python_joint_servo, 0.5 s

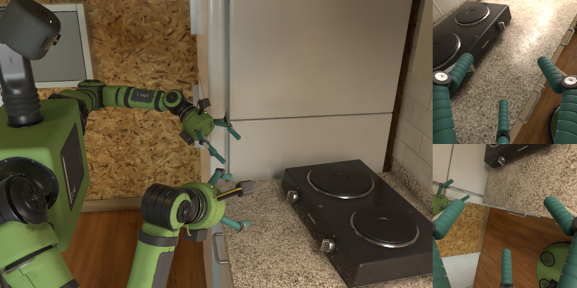R joints 28 31 -6 139 -112 87 26, 439 -85 232, 50 71 -49, 63 -69 -35, 102. L joints -17 80 13 119 -55 34 -32, 476 247 190, 57 -73 -38, -67 -68 29, 88. Torso joints 748. Camera 352 -833 730, 8 90 -43, 100 -10 -1
right.servo_j([0.491, 0.539, -0.110, 2.430, -1.959, 1.525, 0.446])
right.gripper.move(0.102)
left.servo_j([-0.291, 1.401, 0.218, 2.076, -0.963, 0.591, -0.552])
left.gripper.move(0.088)
torso.move(0.748)

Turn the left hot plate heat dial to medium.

left.servo_j([-0.213, 1.206, -0.045, 2.063, -0.933, 0.287, -0.488])
left.gripper.move(0.073)
